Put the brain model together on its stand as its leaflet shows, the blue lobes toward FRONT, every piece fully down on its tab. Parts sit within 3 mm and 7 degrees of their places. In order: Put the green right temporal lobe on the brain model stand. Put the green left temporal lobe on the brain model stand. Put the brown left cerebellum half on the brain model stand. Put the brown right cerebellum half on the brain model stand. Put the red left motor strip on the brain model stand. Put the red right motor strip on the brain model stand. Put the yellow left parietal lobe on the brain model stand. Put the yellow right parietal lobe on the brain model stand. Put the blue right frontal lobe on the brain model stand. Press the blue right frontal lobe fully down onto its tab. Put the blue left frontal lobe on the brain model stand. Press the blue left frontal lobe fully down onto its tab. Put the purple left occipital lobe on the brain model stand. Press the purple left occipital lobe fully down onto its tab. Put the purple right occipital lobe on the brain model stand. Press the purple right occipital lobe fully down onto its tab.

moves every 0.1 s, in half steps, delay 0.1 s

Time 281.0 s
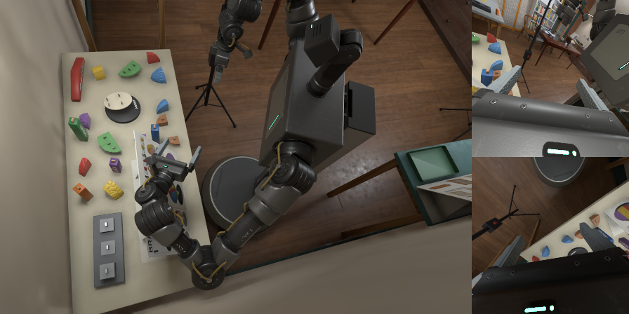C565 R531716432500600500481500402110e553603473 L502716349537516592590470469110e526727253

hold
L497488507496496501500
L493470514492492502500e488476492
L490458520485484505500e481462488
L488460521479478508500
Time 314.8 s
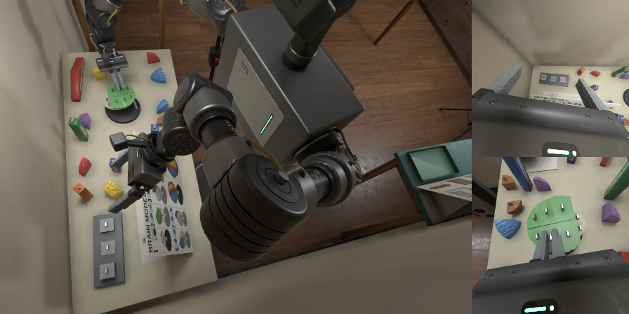C565 R433760427528576442410501457015e455656479 L465659292438571466484531594110e522580267

R498474508
R497474505
R498482504
hold
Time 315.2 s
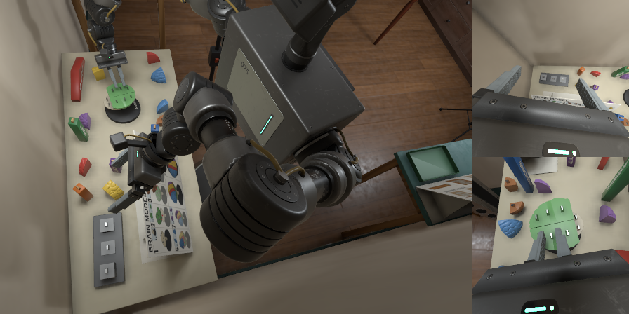C565 R433755428528576442410500457020e457653482 L465659292438571466484531594110e522580267

hold
hold
hold
R500498500 B496500504
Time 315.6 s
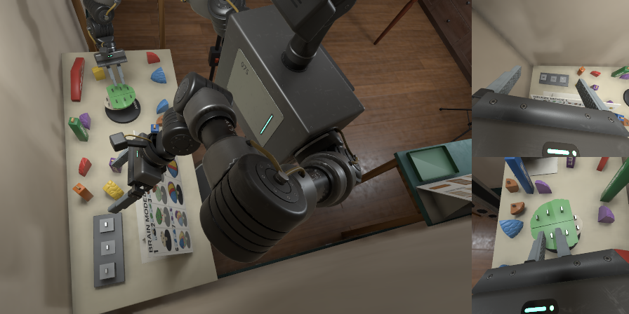C565 R432755428528576442410500457020e457653482 L465659292438571466484531594110e522580267

B485500515
B470499529
R507496499 B456498543
R512492500 L520492502 B447498551
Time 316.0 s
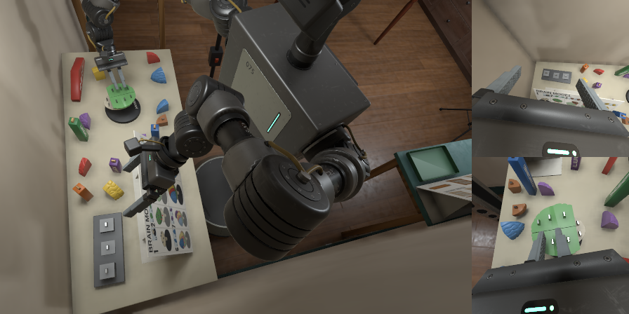C565 R435756424532576443412501452020e458653480 L475660290441571462479531593110e532580268

R512494500 B444497553
B447498551
B455498543
B468499530
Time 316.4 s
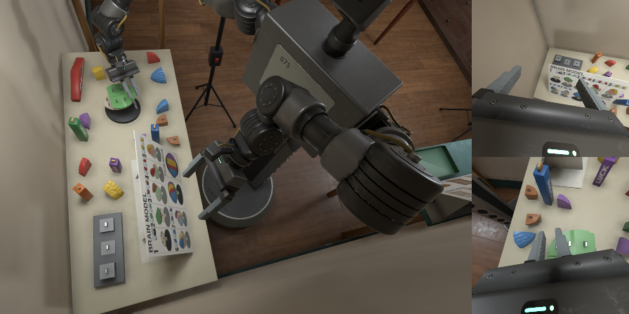C565 R451754415540576449422500438020e462653472 L515658290447570453463531588110e575580278

R491504498 B484500515
R493504499 L488506495
hold
R497502497
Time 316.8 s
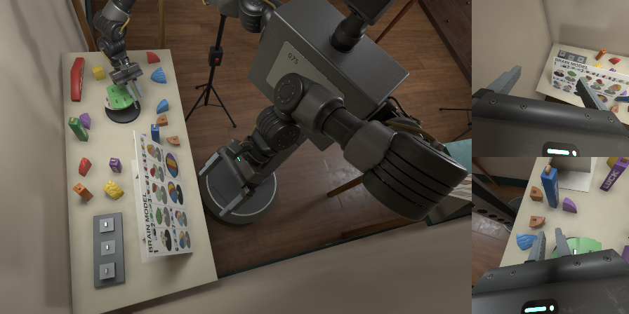C565 R453755414542576451423501436020e463653472 L518659290448571451461531587110e580580280

hold
hold
hold
hold
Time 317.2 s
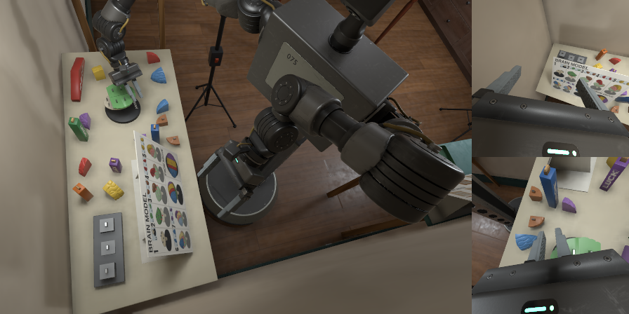C565 R453755414542576451423500436020e463653471 L519659290448570451461531587110e580580280

hold
hold
hold
R525476485500504500500
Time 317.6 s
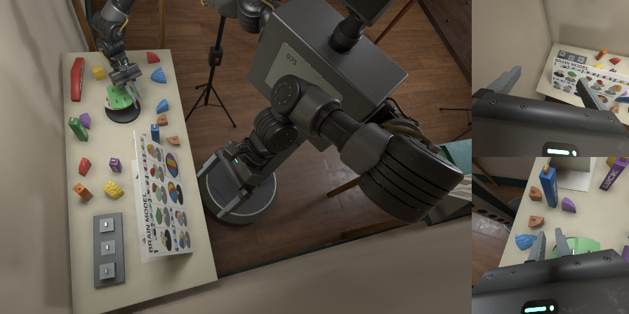C565 R452755413542576451423501436020e463653471 L518659290449571451461531587110e580580280

R550456467501510501503
R573446451501516501500
R587452442501518501504
R594466437500520500500
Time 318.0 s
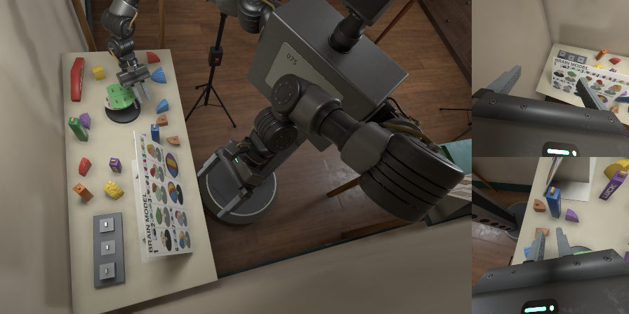C565 R465746405537577448418501443024e467648480 L519659290448571451461531587110e580580280

R598482433500520500500
R597500434500520500500
R594518437497520500504
R576546451497520500500
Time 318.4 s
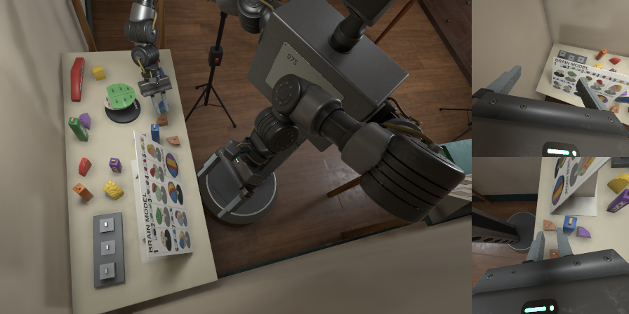C565 R484745392529577443411500455028e467651479 L519659290449571451461531587110e580580280

R554572463499520499500e480552454
R529596478500520500500
R508602488499518501500
R501588496499512501500
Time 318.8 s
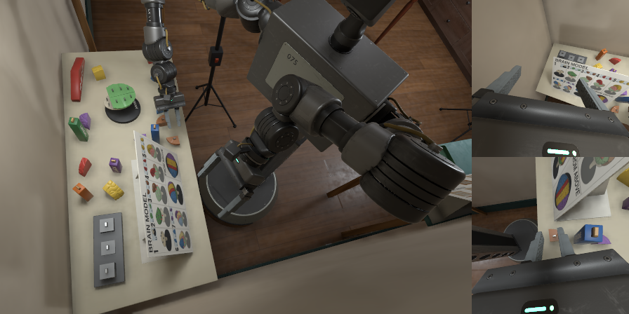C565 R491759386522577440406500466028e464659472 L519659290448571451461531587110e580580280

R500560497499506501500
R500530497500504500500
R500512497500502500500
hold
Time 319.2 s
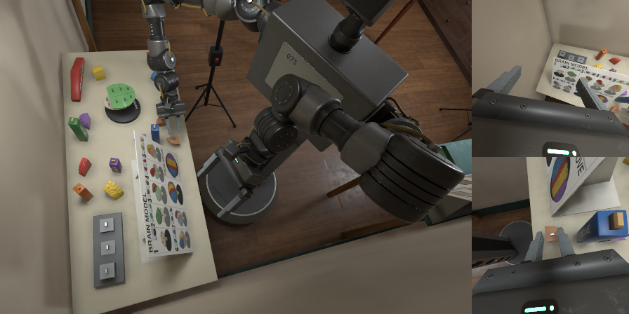C565 R491770386519577439404500471028e465668467 L518659290448571451461531587110e580580280

R500502500
hold
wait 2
R503516497
R505532491
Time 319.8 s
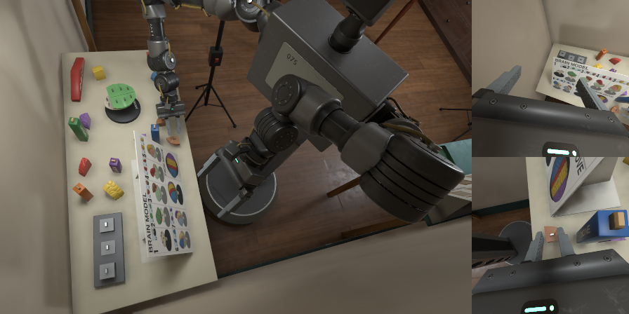C565 R491770386519577438404500471028e465669467 L518659290448571451461531587110e580580280

R505536488
R502532489
R501526493
R501518496
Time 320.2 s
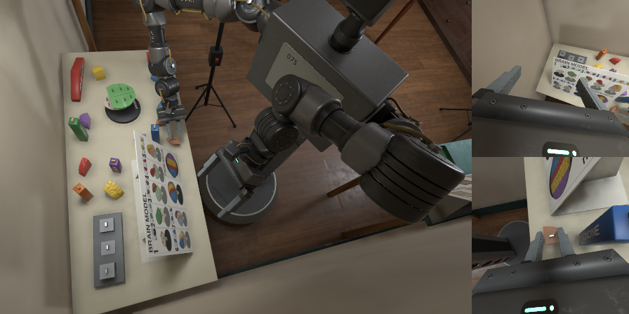C565 R492777383519577439404500470028e465675462 L518659290448571451461531587110e580580280

R501508499
hold
hold
R500500500500500500472
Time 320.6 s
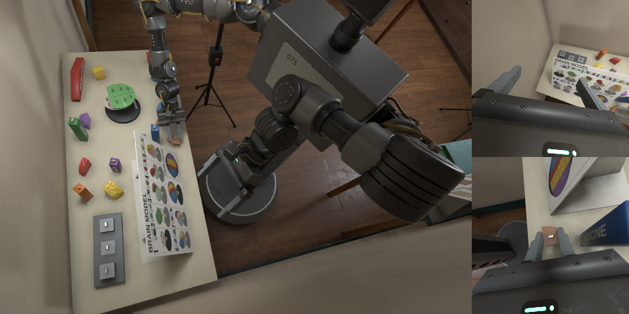C565 R492779383519577439404500470028e465675462 L519659290448571451461531587110e580580280

hold
hold
hold
hold
hold
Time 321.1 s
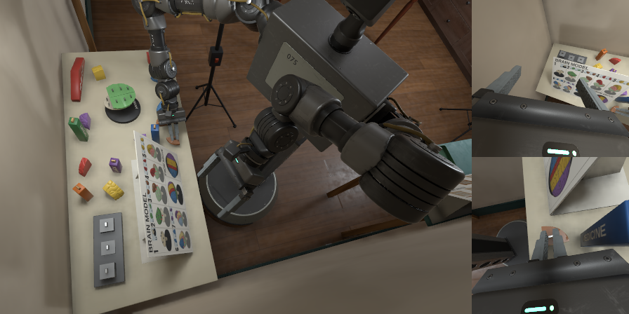C565 R492779383519577439404500470011e465675462 L518659290448571451461531587110e580580280

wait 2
R500466500503504500500
R500430500503510500500
R497404500507522501500
R496396502510532498500e497438538
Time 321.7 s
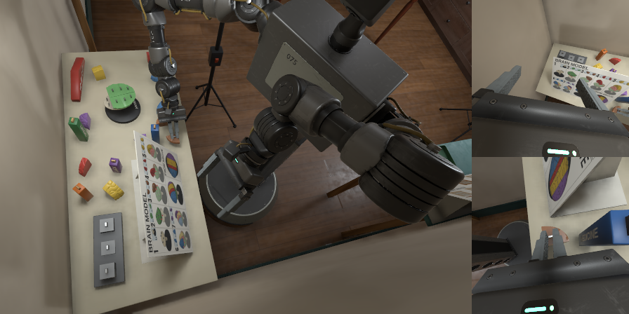C565 R492770383516578439403500475011e465669467 L518659290449571451461531587110e580580280

R492394503511538500500
R483398506510540498500
R462412514508540500500
R440430523508538500500
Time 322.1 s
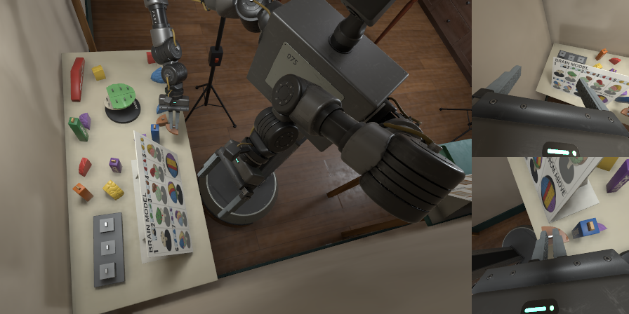C565 R490750384501582443400502501011e465657475 L519659290448571451461531587110e580580280

R418450533506538500500
R404466539504540501500
R397482543503542503500
R395490542503542503500
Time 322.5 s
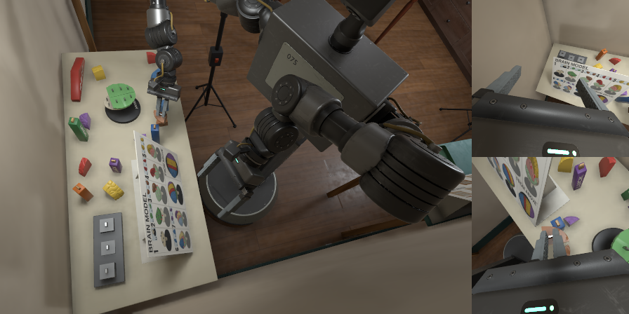C565 R475741390488584447403501525011e468650481 L519659290448571451461531587110e580580280

R394498543503542503500
R393502542502542504500
R394506543499542504500
R395506545497542506500
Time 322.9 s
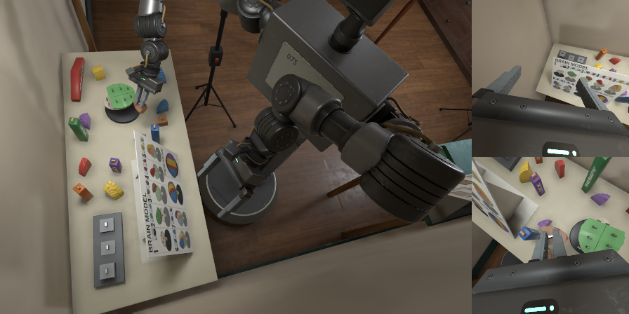C565 R454740399472584454414499552011e471647485 L519659290448571451461531587110e580580280

R395512545496542507500
R395516545496542507500
R398526542493540507500
R405532540493538507500
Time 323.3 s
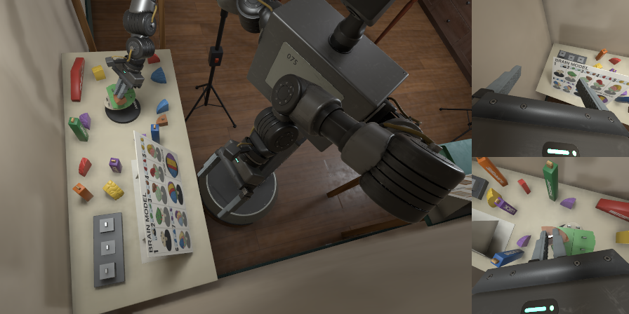C565 R433742407457582462432498574011e471647485 L519659290448571451461531587110e580580280

R422536534493534507500e484516477
R440534529495528506500
R463532523496520507500
R482534519497514506500
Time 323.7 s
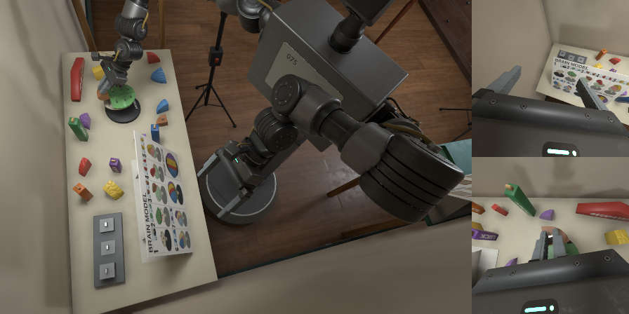C565 R417749414446578470451500587011e468650481 L518659290448571451461531587110e580580280

R499530513
R506522508
R507512504
R504504501
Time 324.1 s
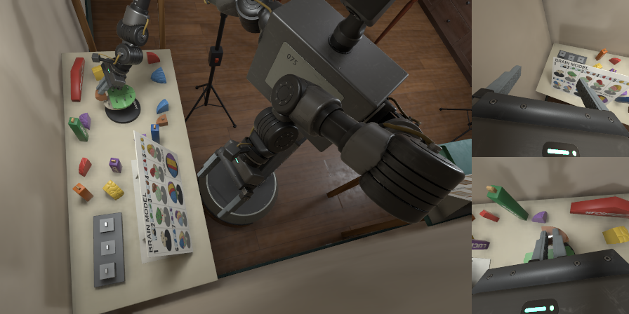C565 R415755417442577473457500590011e467653479 L518659290448571451461531587110e580580280

hold
hold
hold
R506504503
R509506503
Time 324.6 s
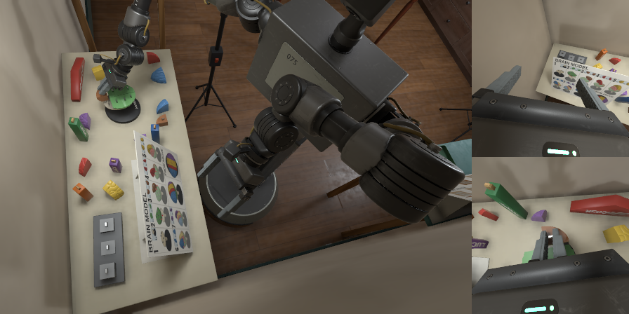C565 R416756418442577473457500590011e467654479 L518659290448571451461531587110e580580280

R509506503500502500500
hold
R503504500
R501508499
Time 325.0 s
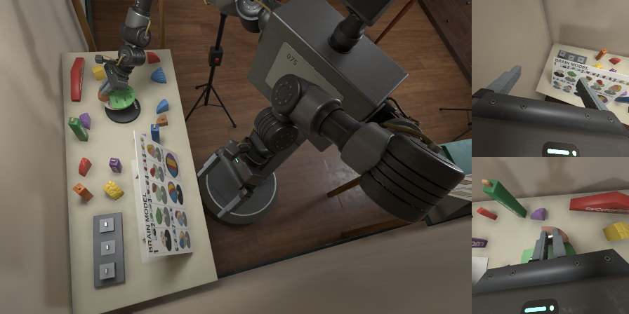C565 R417757418442577473458500591011e467654478 L518659290448571451461531587110e580580280

R500510500
R500510500
R501512501
R501512501
